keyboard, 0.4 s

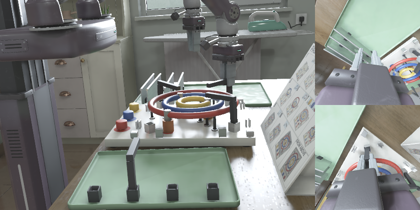R 218 267 1138, 0 100 0, 60 0 -80, 14. L 135 183 1410, 0 100 0, 39 0 -92, 28. Base. Camera 383, -2 28 96, 100 7 0

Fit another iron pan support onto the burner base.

R> f1 z19
